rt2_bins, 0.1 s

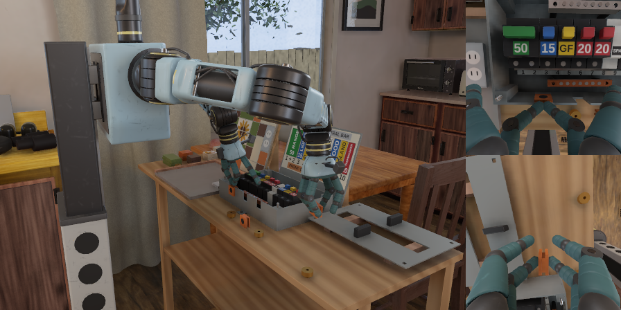R 426 -312 104, 1 -13 -99, -100 1 -1, 26, tips 19 -21 131, 19 21 131, -19 13 130, -19 -13 130. L 367 48 78, 21 2 -98, 12 -99 0, 112, tips 19 92 115, 19 -91 116, -19 -6 129, -19 7 129. Base. Camera -147 -1078 497, 39 88 -26, 91 -41 -2

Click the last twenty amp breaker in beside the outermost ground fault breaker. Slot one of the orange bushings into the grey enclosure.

0 123 146 136 134 128 131 195 128 128 128 128 128 128 128 128 128 128 128 128 128 128 126 128 128 128 0 128 128 128 128 128 128 128 128 128 128 128 128 128 128 128
